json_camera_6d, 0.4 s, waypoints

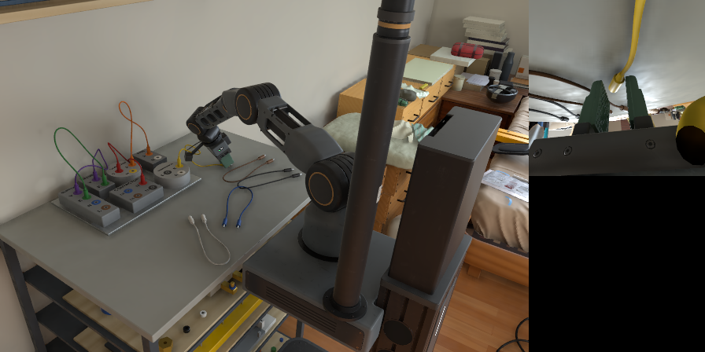R -134 -54 1565, 38 65 66, -50 -46 74, 23. Base. Camera 772, 4 -86 -50
{"arm": {"position": [-0.134, -0.054, 1.565], "rotation": [-0.782, 0.605, -0.149, -0.495, -0.459, 0.738], "gripper": 0.023}, "base": [0.000, 0.000, 0.000]}

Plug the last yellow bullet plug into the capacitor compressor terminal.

{"arm": {"position": [-0.140, -0.052, 1.561], "rotation": [-0.606, 0.790, 0.090, -0.490, -0.460, 0.741], "gripper": 0.023}, "base": [0.000, 0.000, -0.001]}
